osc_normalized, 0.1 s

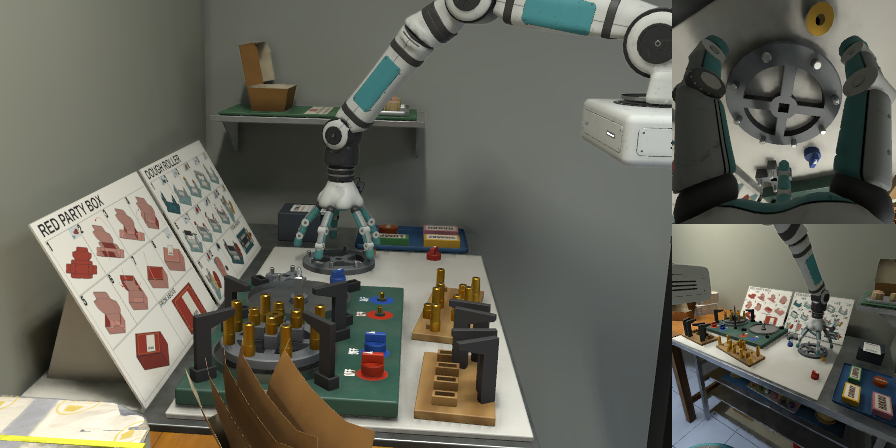R 641 -261 56, 0 0 -100, -24 97 0, 158, tips 0 -95 144, 90 -29 144, 56 77 144, -56 77 144, -90 -29 144. Base. Camera 497 1464 525, 9 -97 -24, -100 -9 2

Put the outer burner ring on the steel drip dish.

[0.002, -0.005, -0.047, 0.000, 0.000, 0.000, -1.00, 0.000, 0.000, 0.000, 0.000, 0.000, 0.000, 0.000, 0.000, 0.000, 0.000, 0.000, 0.000, 0.000, 0.000, 0.000, 0.000, 0.000, 0.000]
